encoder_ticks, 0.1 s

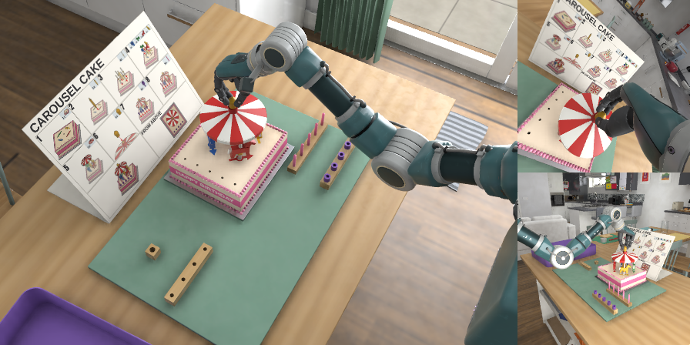R joints 45 12 -3 79 14 -85 1, 701 -222 230, 3 3 -100, 100 0 3, 9, tips 16 35 124, 24 57 125, 5 61 124, -10 43 56, -22 41 51. Torso joints 785. Base. Camera 225 450 1143, 29 -48 -82, -86 -52 0
2559,2187,2018,2944,2203,1086,2058,9,16,35,124,24,57,125,5,61,124,-10,43,56,-22,41,51,785,0,0,2048

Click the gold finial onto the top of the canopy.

2560,2187,2018,2943,2203,1086,2058,0,16,38,123,24,56,125,5,59,124,-10,43,56,-21,41,51,785,0,0,2048
